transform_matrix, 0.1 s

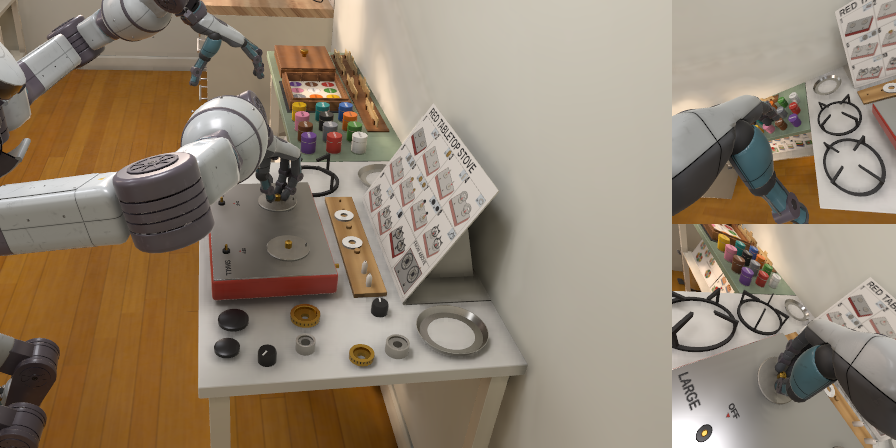R 738 106 89, 0 -1 -100, 84 54 -1, 10, tips 22 43 153, 33 73 155, 9 73 154. L 643 414 244, 1 0 -100, -94 -34 -1, 119, tips 22 29 142, 30 -145 144, 6 -145 145. Base. Camera 576 -1195 843, 19 82 -53, 98 -18 8
right matrix: -0.544 0.839 -0.004 0.738 0.839 0.544 -0.008 0.106 -0.005 -0.008 -1.000 0.089; gripper: 0.010; thumb: 0.022 0.043 0.153; index: 0.033 0.073 0.155; middle: 0.009 0.073 0.154
left matrix: 0.338 -0.941 0.009 0.643 -0.941 -0.338 0.003 0.414 0.001 -0.009 -1.000 0.244; gripper: 0.119; thumb: 0.022 0.029 0.142; index: 0.030 -0.145 0.144; middle: 0.006 -0.145 0.145
base: 0.000 0.000 0.000

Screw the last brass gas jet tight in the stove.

right matrix: -0.528 0.849 -0.002 0.737 0.849 0.528 0.004 0.106 0.005 0.000 -1.000 0.088; gripper: 0.007; thumb: 0.022 0.046 0.153; middle: 0.009 0.074 0.155
left matrix: 0.338 -0.941 0.008 0.643 -0.941 -0.338 0.003 0.415 0.000 -0.009 -1.000 0.244; thumb: 0.022 0.030 0.142; middle: 0.006 -0.146 0.145
